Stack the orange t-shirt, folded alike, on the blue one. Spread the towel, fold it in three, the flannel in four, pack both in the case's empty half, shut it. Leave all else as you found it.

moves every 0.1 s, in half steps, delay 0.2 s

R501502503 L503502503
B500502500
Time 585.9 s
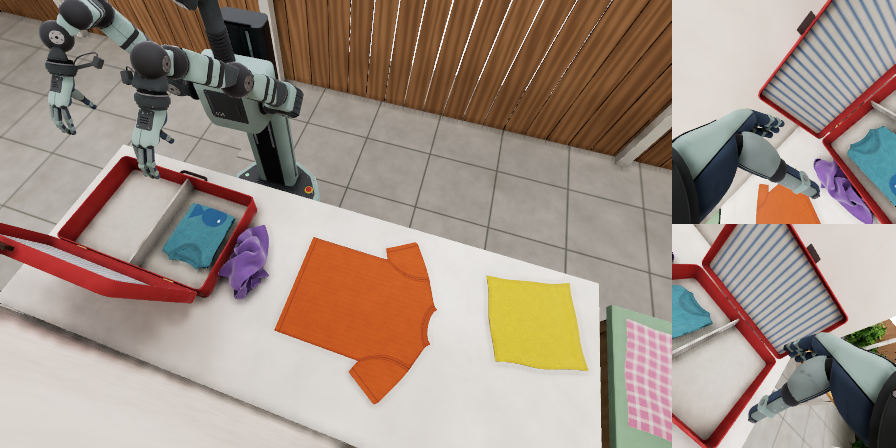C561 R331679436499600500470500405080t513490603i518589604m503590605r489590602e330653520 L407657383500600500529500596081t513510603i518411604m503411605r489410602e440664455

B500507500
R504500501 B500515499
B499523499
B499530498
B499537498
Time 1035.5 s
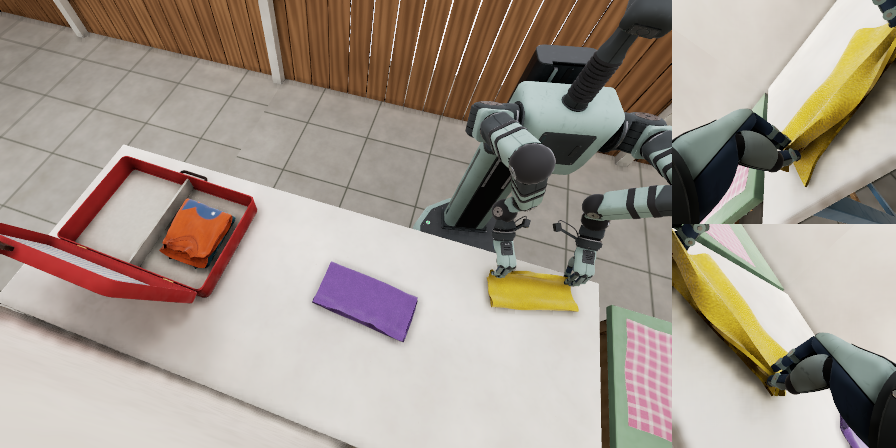C561 R635762352501597474502474403002t512529606i517544606m501544607r489539603e617659378 L685762346494597475522526594002t513470605i514454606m504456606r490462603e720667362

R501474484504500499500 L496474488504500499500
R503474480504500499500 L495474484504500499500
R502476475504500499500 L494476481504500499500
R501478473504498499500 L495478477504500499500
R498480470504498499500 L496480475504500499500
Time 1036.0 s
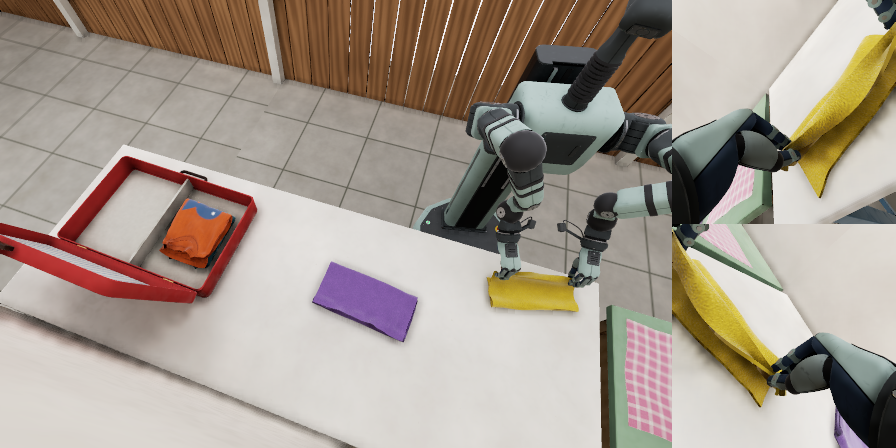C561 R635755347500597477501477403002t512529606i517544606m501544607r489539603e608651384 L685755342495597478522523595002t512470605i514454606m504456606r490462603e730662364

R496482469504500499500 L496484473504500499500
R496486467506500500500 L497488472504500499500
R495494465e478502503 L497494472504500499500
R496502463504500501500e482510498 L497500472504500499500
R495510465504500499500 L498510470504500499500
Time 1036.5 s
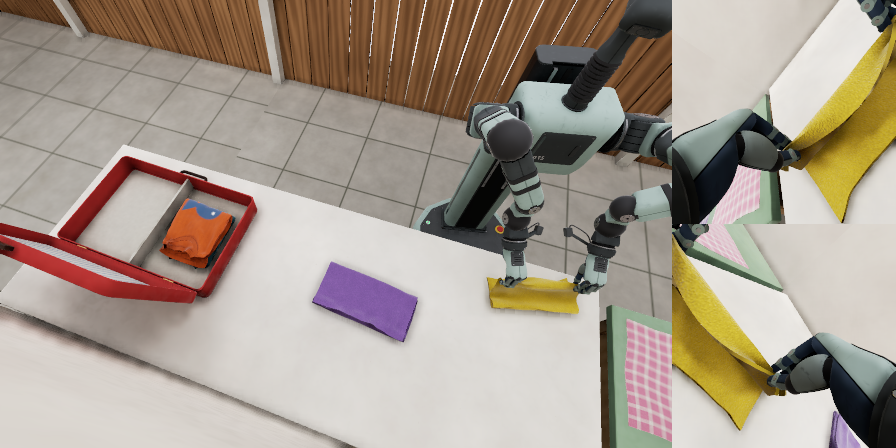C561 R635751339500598482502482402002t512529606i517544606m501544607r489539603e601649387 L684751335496598482522518596002t513470605i514454606m504456606r490462603e737660366

R496514467504500499500 L497516472504500499500
R497518478504500499500 L499520483504500499500
R500522494506500500500 L499522496507500498500
R501526511506500500500m503490495 L500526513507500498500
R503528522508500501500 L501528523507500498500
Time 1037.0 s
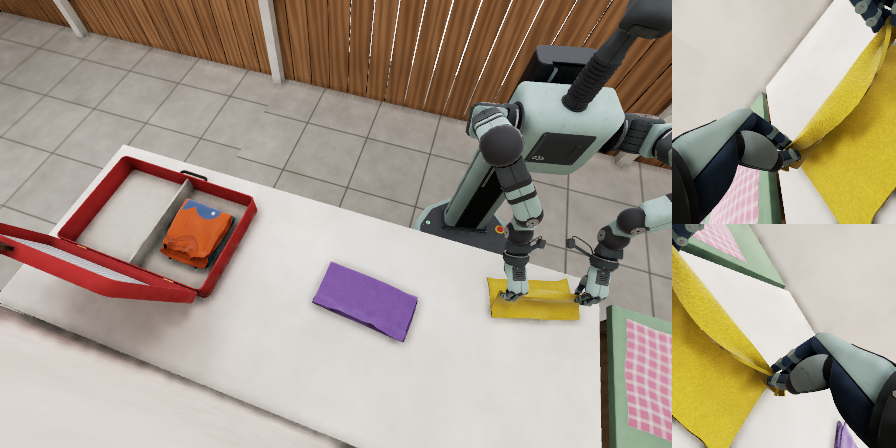C561 R633754331500599486502486401002t512529606i517544606m501544607r489539603e599653385 L683754329497599487522514596002t513470605i514454606m504456606r490462603e739663365

R503530528508500501500 L503528528509500499500
R504528531508500501500 L505526529509500499500
R504522533508500501500 L504524533509500499500
R503518535508500501500 L503520535508500496500e496510494
R504518531510500501500 L502518530509500497500e497510495
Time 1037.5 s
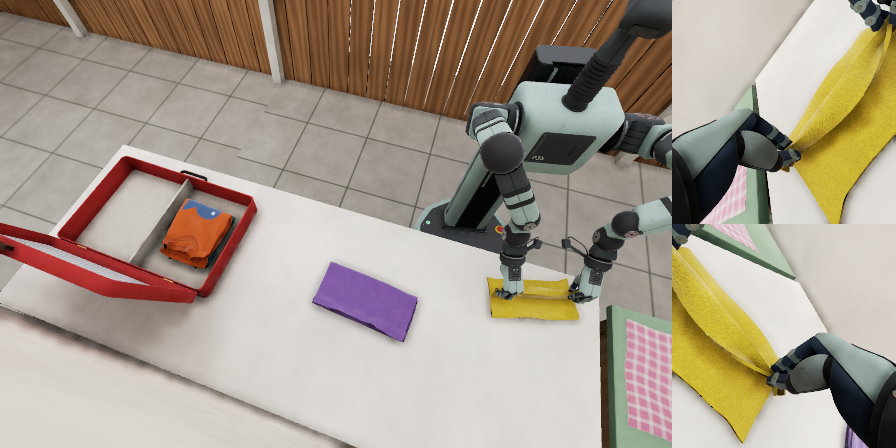C561 R634761337500600494502494400002t512529606i517544606m504544607r489539603e600656382 L684761335498600494523506597002t513470605i514455606m504456606r490462603e737666364

R503520522511500499500 L503518522509500499500
R503518511509500499500 L503518511509500499500
R500516506508500501500 L500516506507500498500
L499510502505500497500
hold
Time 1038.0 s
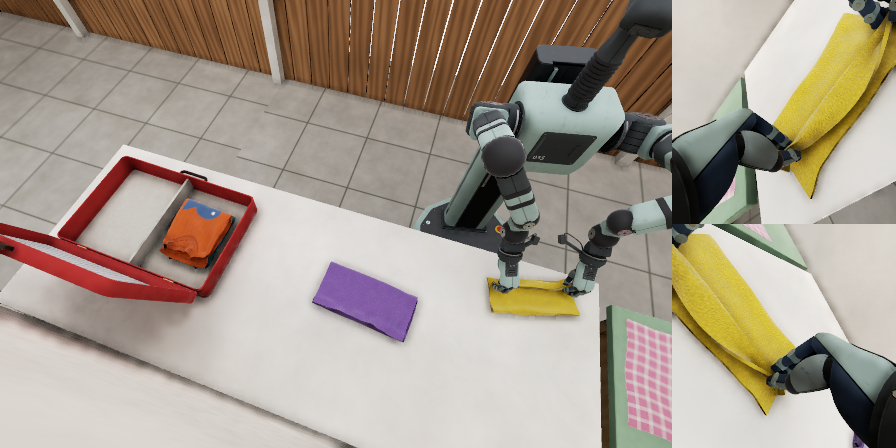C561 R635765343500600502502502400002t512529606i517544606m504544607r489539603e601658381 L684765340500600502523498597002t513470605i514455606m504456606r490462603e737668362

hold
hold
Rt502523491i499488495m500494496r500503500 L501500504t502481492i503512495m500505497r499497500
R501500504t501506497i501503500m499507499r499510501 L500498506t501497498i503499499m499492500r498487502
R500500506503500499500t501486499i501518501m499522499r499527501 L500498506502500501500t500515500i502482500m499479500r498473501
